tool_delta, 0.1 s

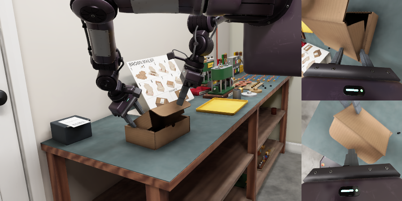R 90 245 952, -37 93 6, 0 -7 100, 0. L -69 303 968, 37 82 44, -54 58 -62, 49. Base. Camera 397, -1 24 97, 100 6 0

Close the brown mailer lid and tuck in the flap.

R511478520499503493501 L502508506499501500501 B500500500
